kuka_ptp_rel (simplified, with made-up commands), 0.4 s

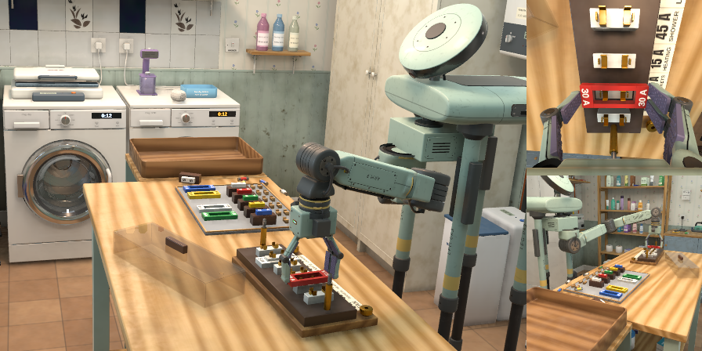R joints -77 105 79 61 83 107 97, 665 442 81, 0 0 -100, -99 -11 0, 95. Torso joints 604. Base. Camera 1213 1740 708, -30 -91 -28, -95 30 6

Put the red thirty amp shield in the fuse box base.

PTP_REL {A1 -0.94, A2 -1.72, A3 0.44, A4 1.76, A5 0.26, A6 -1.45, A7 -0.56}
GRIP(86.1)
